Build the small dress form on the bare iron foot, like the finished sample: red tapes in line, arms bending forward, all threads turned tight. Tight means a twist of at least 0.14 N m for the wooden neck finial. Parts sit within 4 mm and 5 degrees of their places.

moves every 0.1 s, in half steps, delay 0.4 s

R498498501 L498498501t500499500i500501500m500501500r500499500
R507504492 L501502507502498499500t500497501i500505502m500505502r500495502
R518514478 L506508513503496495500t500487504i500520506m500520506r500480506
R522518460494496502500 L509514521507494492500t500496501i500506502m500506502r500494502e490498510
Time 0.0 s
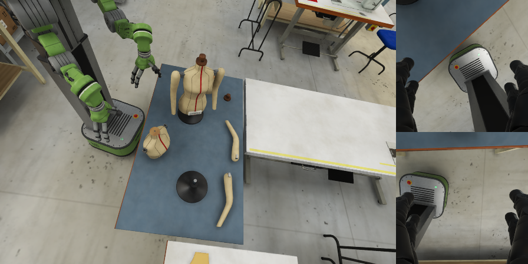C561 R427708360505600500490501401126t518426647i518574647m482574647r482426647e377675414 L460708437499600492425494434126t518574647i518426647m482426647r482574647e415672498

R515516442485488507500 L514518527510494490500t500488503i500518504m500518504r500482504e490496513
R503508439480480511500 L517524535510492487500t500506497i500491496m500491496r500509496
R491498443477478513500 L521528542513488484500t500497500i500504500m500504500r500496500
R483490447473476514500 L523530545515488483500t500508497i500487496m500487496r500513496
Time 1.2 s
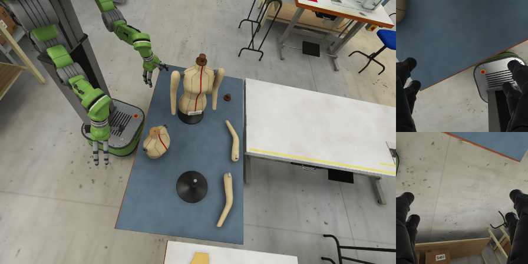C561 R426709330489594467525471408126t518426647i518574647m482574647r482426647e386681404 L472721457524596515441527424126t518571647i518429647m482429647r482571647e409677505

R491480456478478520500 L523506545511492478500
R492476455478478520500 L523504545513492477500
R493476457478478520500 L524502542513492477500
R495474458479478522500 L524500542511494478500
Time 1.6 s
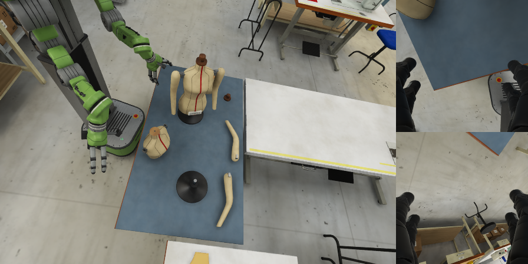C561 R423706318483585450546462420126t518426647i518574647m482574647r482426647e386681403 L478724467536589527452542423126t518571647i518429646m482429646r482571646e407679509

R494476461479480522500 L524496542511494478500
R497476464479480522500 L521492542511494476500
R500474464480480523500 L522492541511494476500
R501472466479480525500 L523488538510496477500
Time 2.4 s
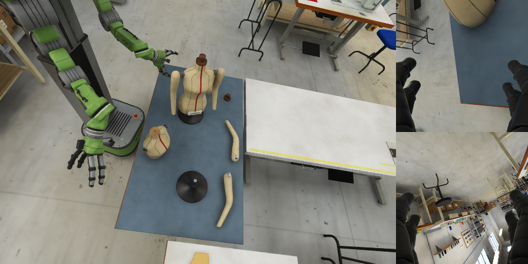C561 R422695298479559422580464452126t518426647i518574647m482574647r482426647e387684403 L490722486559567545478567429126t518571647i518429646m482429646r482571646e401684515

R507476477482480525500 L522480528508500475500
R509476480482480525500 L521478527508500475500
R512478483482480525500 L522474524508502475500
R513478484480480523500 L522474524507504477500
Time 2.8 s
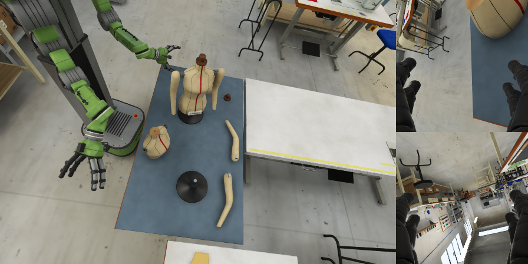C561 R423688290484541410593477472126t518426647i518574647m482574647r482426647e386686403 L496718494570551550494574433126t518571647i518429646m482429646r482571646e398686518

R514478486480482523500 L522474521506504475500
R516478488482482525500 L522472518506506475500
R517478489482480525500 L521470514506508475500
R518482493482480525500 L522472511504508476500
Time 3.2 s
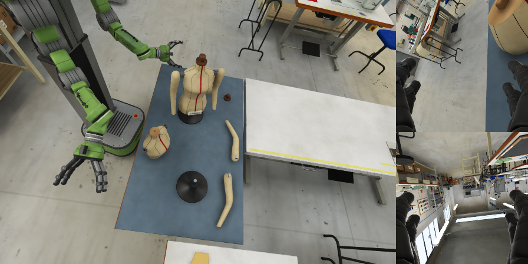C561 R426684286490528404599491487126t518426647i518574647m482574647r482426647e386687403 L501713499578536552506578437126t518571647i518429646m482429646r482571646e396687519

R519484495482482525500 L523472510504510476500
R522484498482482525500 L526470507504512476500
R523484500480480526500 L527472504503512478500
R522486503480480526500 L527472499501514479500
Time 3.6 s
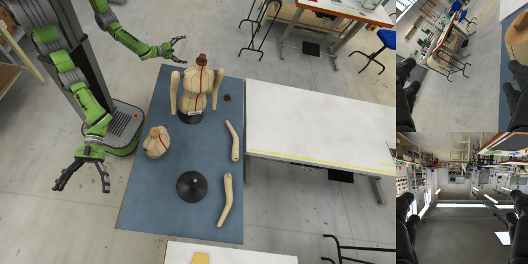C561 R431679283500514401600509502126t518426647i518574647m482574647r482426647e385688404 L507706502585519549517578440126t518571647i518429646m482429646r482571646e394688520

R524488504482482525500 L527474496502516480500
R523488507482482525500 L532476495501518482500
R525488508480480523500 L533478494499520483500
R524490511480480523500 L534480491499522486500
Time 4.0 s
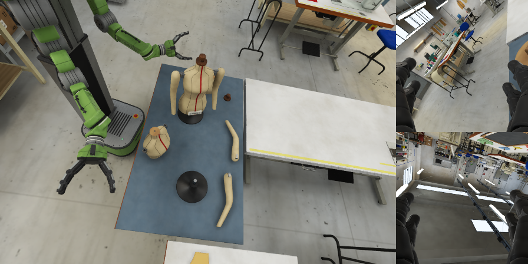C561 R437675282515500401593533514126t518426647i518574647m482574647r482426647e383689405 L514699503592502540526575439126t518571647i518429646m482429646r482571646e393690519

R524492514480482523500 L535482490498524488500
R525492516480482523500 L538486493495524491500
R525496516480480523500 L541490493495524494500
R525496518479480525500 L541494493493524498500
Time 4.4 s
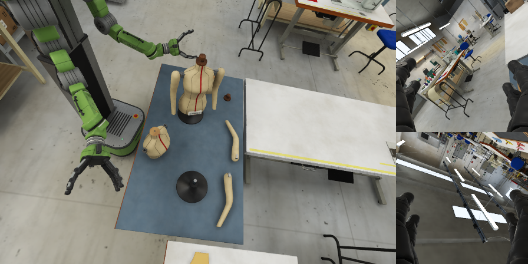C561 R443673283528491404584550520126t518426647i518574647m482574647r482426647e382690406 L521694501595491529526572436126t518571647i518429646m482429646r482571646e393692518

R525496521479482525500 L540496496493524501500
R524498524480482523500 L540498499493524503500
R523498525479480522500 L540500502491524505500
R523498525479480522500 L536502507491524507500
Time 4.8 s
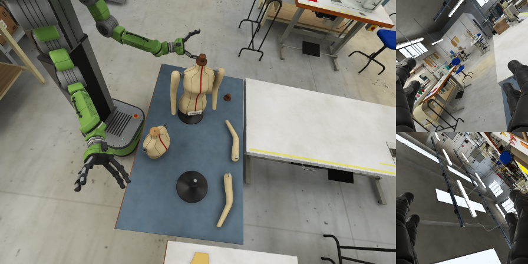C561 R449672286544484411570568522126t518426647i518574647m482574647r482426647e381689407 L530691498598486512519569430126t518571647i518429646m482429646r482571646e395694515

R523500525477482523500 L534504511490522510500
R520500528477482523500 L531504513492520512500
R518502529479480522500 L530504515492520512500
R518504529478480520500 L525504518491518515500
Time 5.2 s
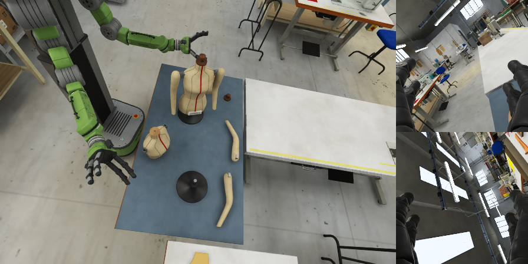C561 R455672292559480422553582519126t518426647i518574647m482574647r482426647e380687407 L540692497599488495503564423126t518571647i518429646m482429646r482571646e401696513

R518504529476482522500 L520506522491518517500
R517504530476482522500 L516506523491518517500
R515506532478480520500 L513504526492516516500
R512506531478480520500 L508504527494514518500
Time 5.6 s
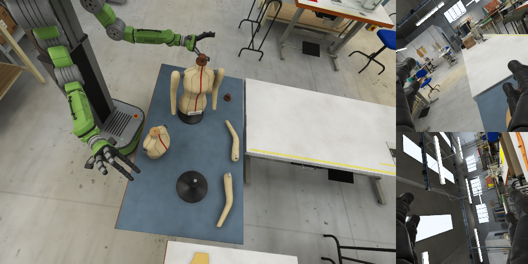C561 R462672299574480436534594509126t518426647i518574647m482574647r482426647e379687407 L548693499598497478484557420126t518571647i518429646m482429646r482571646e409693512

R509506531475482520500 L506504526493514521500
R508506529475482520500 L500506528495514522500
R507506528475480520500 L495506529495514522500
R504508527475482520500 L491504530496512521500
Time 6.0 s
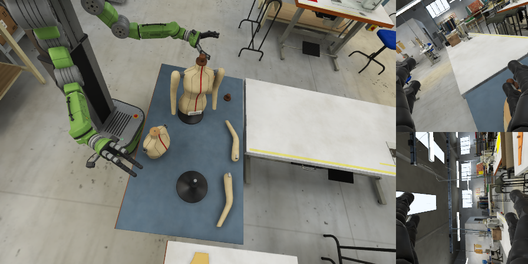C561 R465674305584482449519598497126t518426647i518574647m482574647r482426647e379687407 L551694504594507467468550419126t518571647i518429646m482429646r482571646e414691514

R503510526477482519500 L488504530496512521500
R500508526477482519500 L484504531497512522500
R497508522475482520500 L478506530500510523500
R496510521475482520500 L474508528500510523500
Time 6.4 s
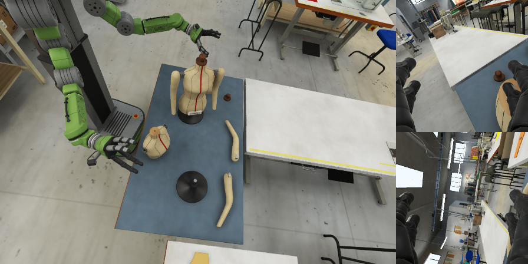C561 R468676312592487464505598480126t518426647i518574647m482574647r482426647e379687405 L550696509588520457453540421126t518571647i518429646m482429646r482571646e420687516

R493510521475482520500 L471506528500510523500
R491510517475482520500 L470506527503510523500
R490510516477484519500 L472506525503508520500
R492508512480486516500 L475506520502506516500
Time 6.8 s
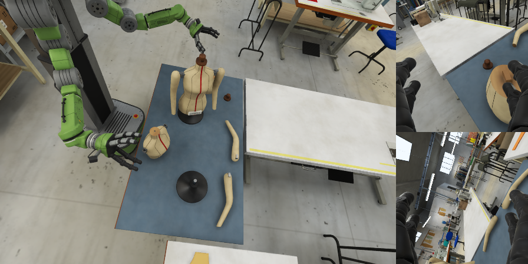C561 R468678317597496478495592462126t518426647i518574647m482574647r482426647e379687403 L546698516580533450441530425126t518571647i518429646m482429646r482571646e424684520

R492506509484490512500 L480504513503506513500
R494504505491494507500 L486502508
hold
R498498501
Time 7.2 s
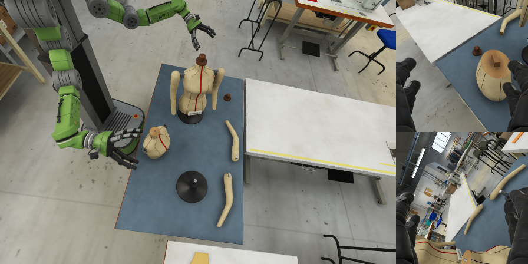C561 R467682322599508490488582445126t518426647i518574647m482574647r482426647e379686401 L540701521570546446432521430126t518571647i518429646m482429646r482571646e426680523

R498498501500498500500
hold
L498498501
hold
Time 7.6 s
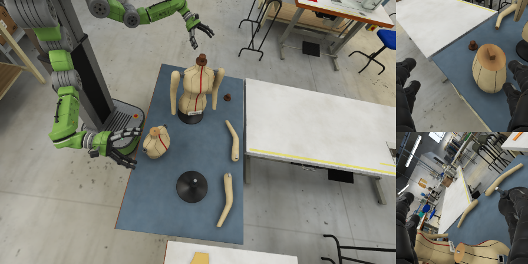C561 R466682322599512493486578439126t518426647i518574647m482574647r482426647e380685399 L538701523567550445430518431126t518571647i518429646m482429646r482571646e427679524

hold
R497498502
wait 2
L497498500500500503500
R495500504498500504500 L498502494501498504500
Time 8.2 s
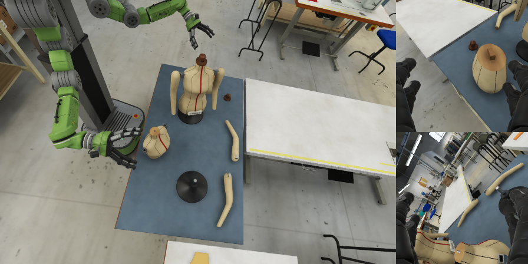C561 R466682323599512494487578439126t518426647i518574647m482574647r482426647e380685399 L538701523567550445430518431126t518571647i518429646m482429646r482571646e427679524

R492504506498498507500 L499508486501498504500
R489506509496494511500 L500516477501496507500
R486506511493492513500 L499520470500494510500
R480512516491488520500 L498522463502494512500
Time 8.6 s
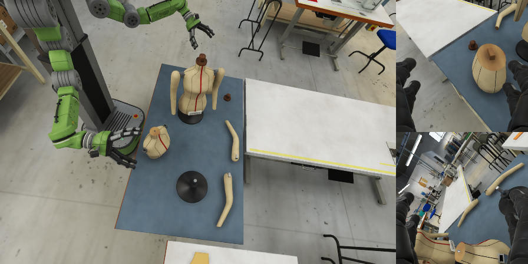C561 R466682323599512494487578439126t518426647i518574647m482574647r482426647e380685399 L538701523566550445429518431126t518571647i518429646m482429646r482571646e427679524

R475518520490486526500 L499526457501494514500
R473518521488486530500 L499528454502494516500
R473520524488484533500 L499528454502494516500
R473518524489482532500 L499530454504494515500
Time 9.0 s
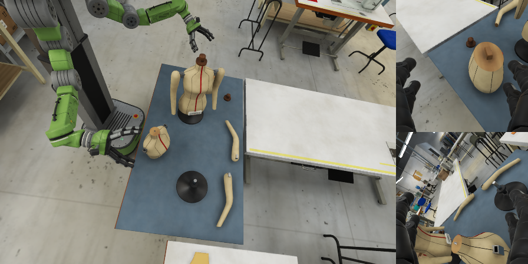C561 R464684325598520497483575436126t518426647i518574647m482574647r482426647e379684399 L538705518565554447431514429126t518571647i518429646m482429646r482571646e426679522

R474520526488482530500 L499532454505494516500
R476520524487484531500 L501530456505494516500
R475520523487484531500 L503528459504494515500
R474520526489484532500 L505526465504496512500
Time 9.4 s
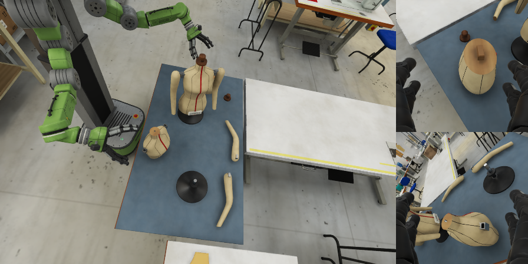C561 R458689330591541504475564427126t518426647i518574647m482574647r482426647e379682398 L538711508561562451433507426126t518571647i518429646m482429646r482571646e426679519

R474520526489484532500 L505524471504496512500
R474520526487482531500 L504518479503496510500
R476520527488482530500 L503514485503498507500
R474520526489484532500
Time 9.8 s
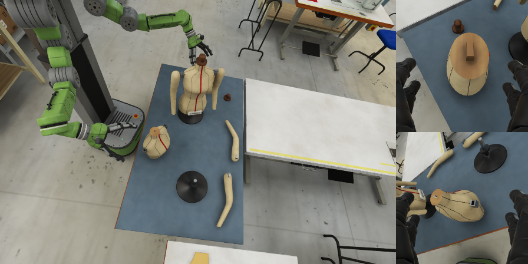C561 R453694335578561510471550418126t518426647i518574647m482574647r482426647e380679398 L539719498555571456436502423126t518571647i518429646m482429646r482571646e428679516

R474520526488484533500 L499500498
R474520526487484531500
R476520524488484530500
R477522526489484532500
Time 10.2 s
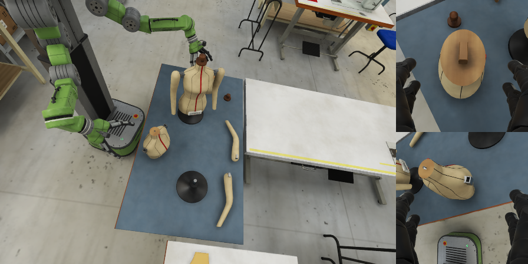C561 R447700341561579512472535411126t518426647i518574647m482574647r482426647e381677400 L540723493550577460438500422126t518571647i518429646m482429646r482571646e431678514

R477522526489484532500
R477522526488484530500
R476520524487486528500
R481516521490488523500
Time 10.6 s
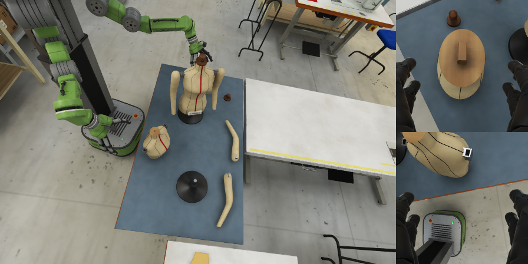C561 R441705346539592509476520405126t518426647i518574647m482574647r482426647e382676403 L540724492550577460438500422126t518571647i518429646m482429646r482571646e431678514

R487512516495492517500e500490510
R490508510497494512500e499488508
R492504506496496508500e499492506
R494504505498498504500e500496503 Le502524499
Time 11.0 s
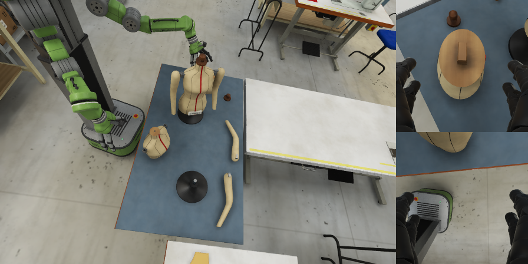C561 R435710351516599504484506401126t518426647i518574647m482574647r482426647e382676407 L540724492550577460437500422126t518571647i518429646m482429646r482571646e431678514

hold
hold
hold
R497500500500500500500
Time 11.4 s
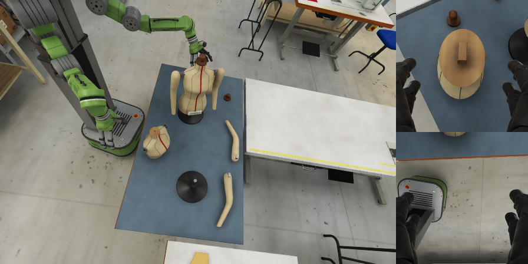C561 R433712353505600501489501401126t518426647i518574647m482574647r482426647e382674409 L540724492550577460437500422126t518571647i518429646m482429646r482571646e431677514

hold
R497500500
hold
hold
